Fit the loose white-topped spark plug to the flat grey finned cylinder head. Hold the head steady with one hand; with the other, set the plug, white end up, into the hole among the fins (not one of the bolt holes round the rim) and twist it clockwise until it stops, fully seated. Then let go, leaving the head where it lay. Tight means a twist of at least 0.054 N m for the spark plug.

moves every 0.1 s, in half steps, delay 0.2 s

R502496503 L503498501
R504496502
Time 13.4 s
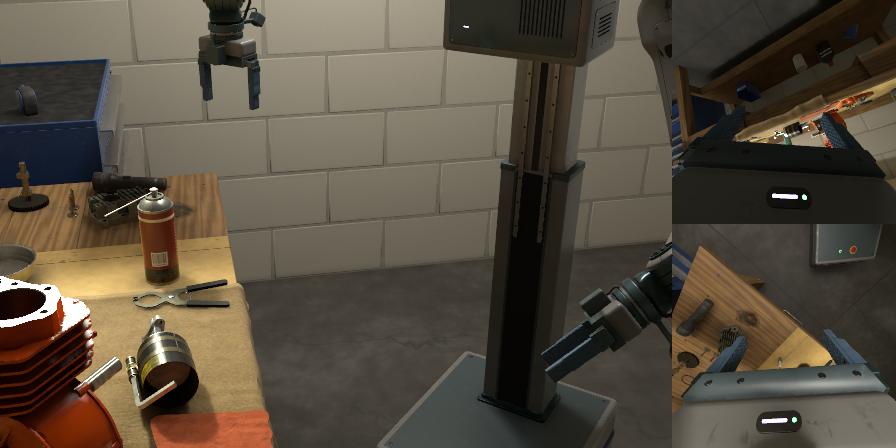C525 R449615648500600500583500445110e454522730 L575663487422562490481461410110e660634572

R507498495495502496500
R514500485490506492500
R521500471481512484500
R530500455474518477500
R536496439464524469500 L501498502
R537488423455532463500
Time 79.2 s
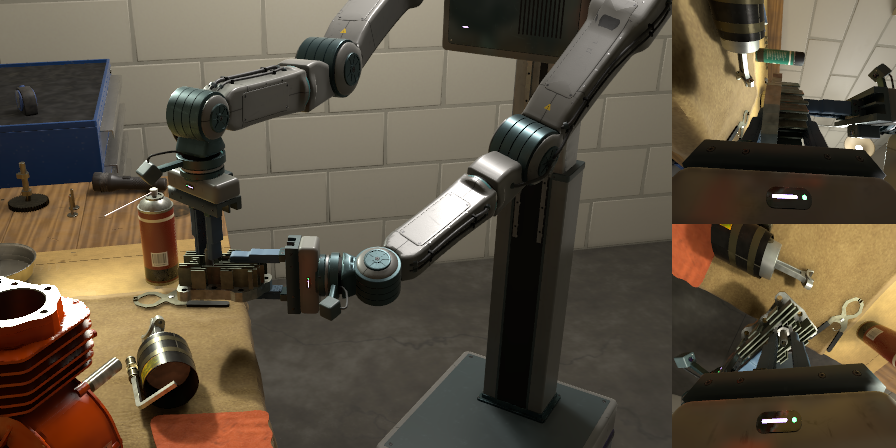C525 R453637525500600501426500567017e499584604 L462645524400501507499400500046e582614577

hold
R505494504500506500500
R505496504498546501500
R505496504498592501500
R503496505498628501500
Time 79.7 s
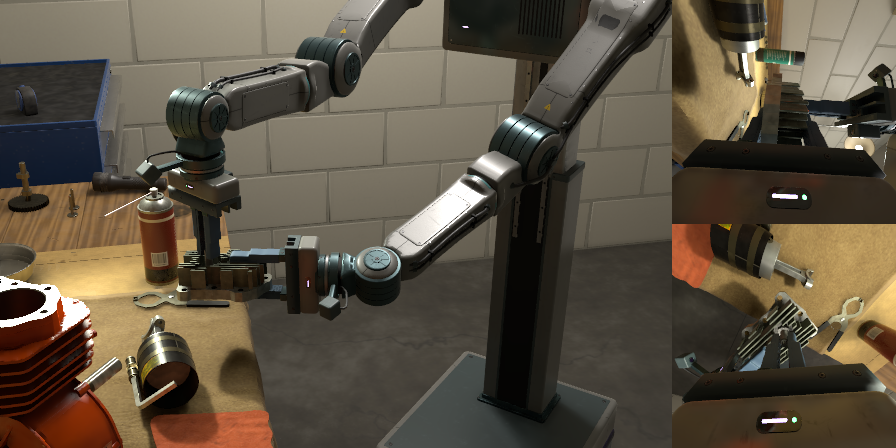C525 R453637524500600501429500571010e499584604 L462645524400501507499400500046e582613577

R503496505500646500500
R503494505500652500500
R503494505500654500500
R503496505501656502500
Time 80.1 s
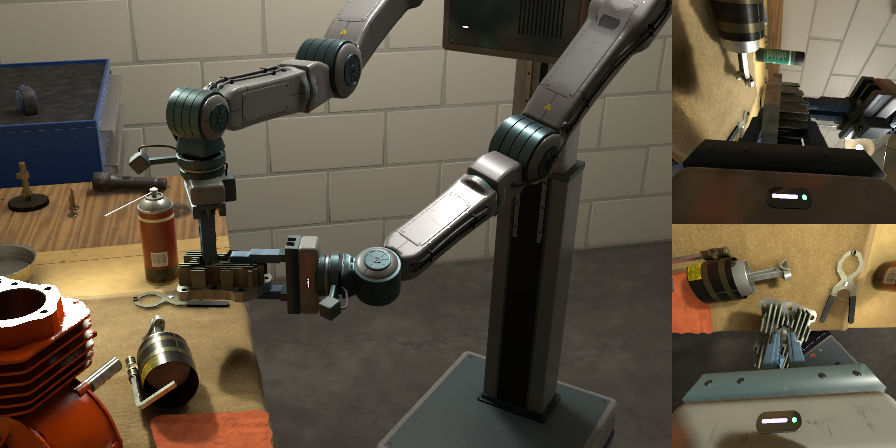C525 R454637524500600500493500600010e499585604 L462645524400501507499400500046e582613577

R503496505501656502500
R503496505501656502500
R503496505501656502500
R503496505501656502500
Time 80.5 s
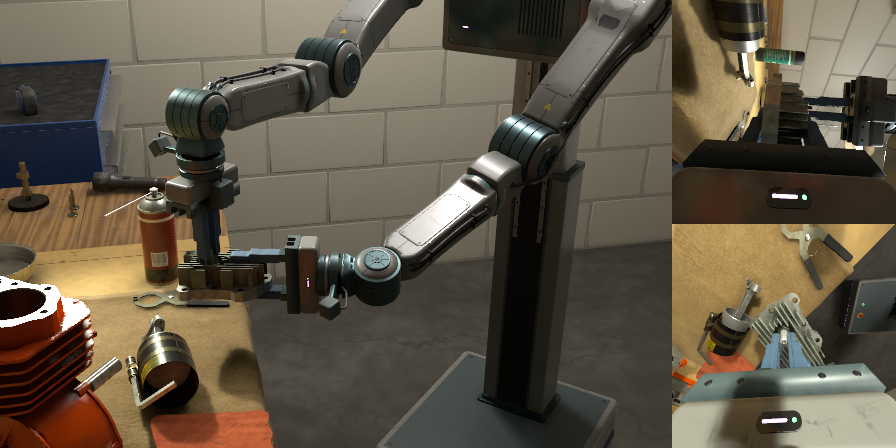C525 R453637524500600500569500572010e499584604 L462645524400501507499400500046e582613577

R503496505501656502500
R503496505501656502500
R505496504499656503500
R505496504499656503500
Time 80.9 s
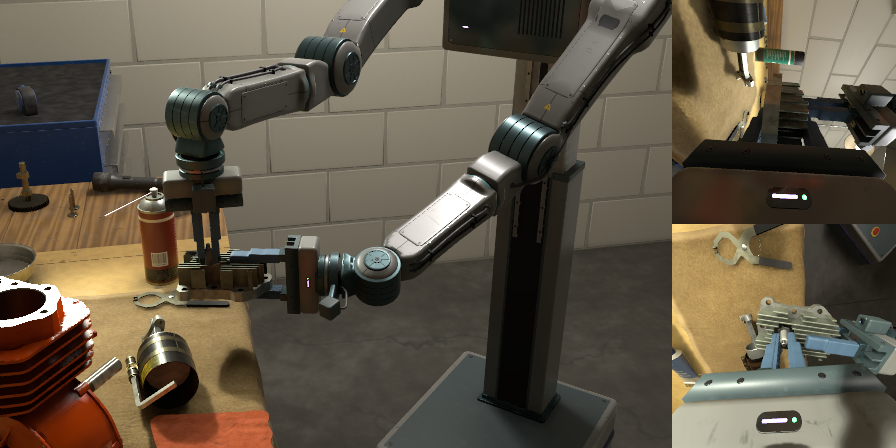C525 R453638524501600501600500497010e499584604 L462645524400501507499400500046e582613577

R506496505499656503500
R505496507498656501500
R503496505498656501500
R503496505500656500500
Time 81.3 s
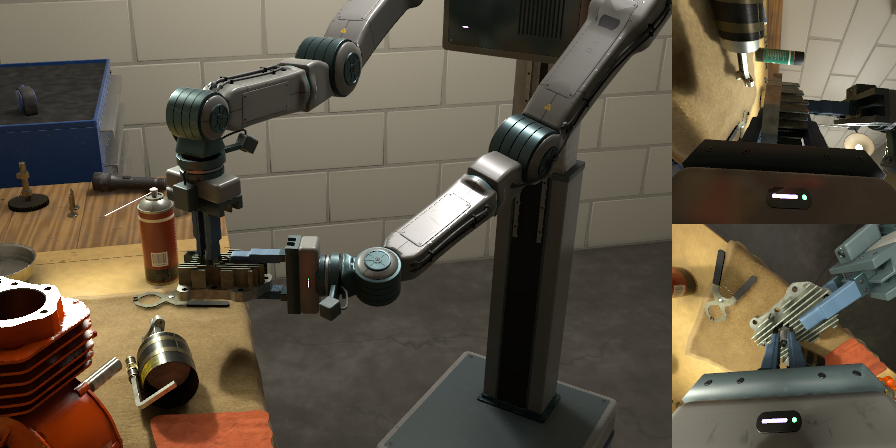C525 R454638524500600500564500423010e499584604 L462645524400501507499400500046e582614577

R503496505500656500500
R503496505500656500500
R505496504501656502500
R505496504501656502500
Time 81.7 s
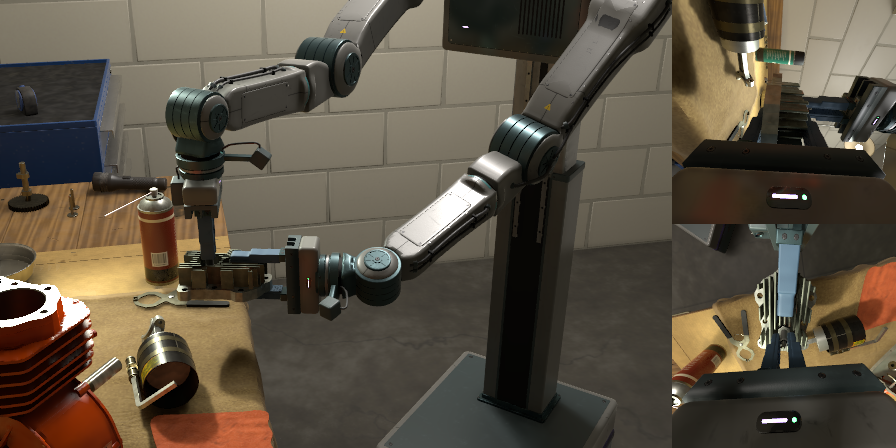C525 R453638524501600500486500401010e499584604 L462645524400501507499400500046e582614577

R505496504501656502500
R505496504499656503500
R503496505498656501500
R503496505498656501500
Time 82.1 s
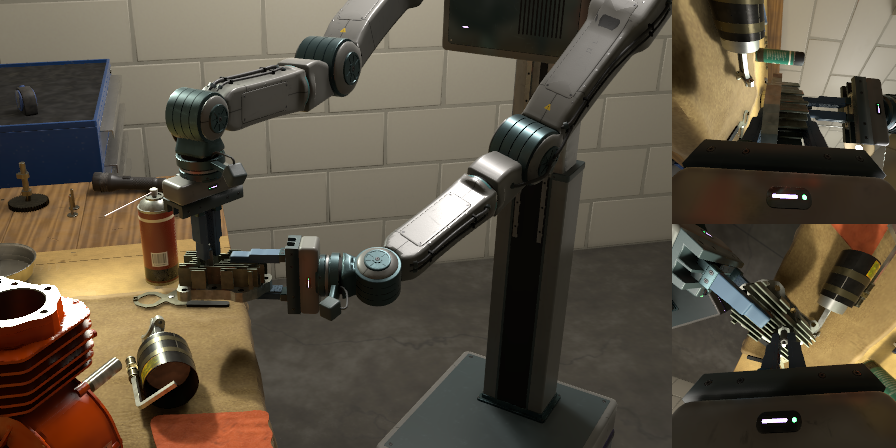C525 R453638524500600501417501444010e499584604 L462645524400501507499400500046e582614577

R503496505500648500500
R503496505500610500500
hold
hold
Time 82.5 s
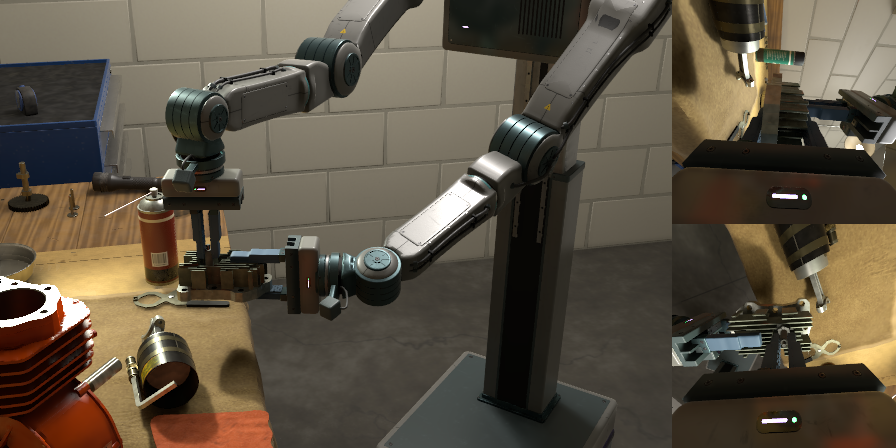C525 R453638525501600500402501519010e499584604 L462645524400501507499400500046e582614577

hold
hold
hold
R505496504499500503510
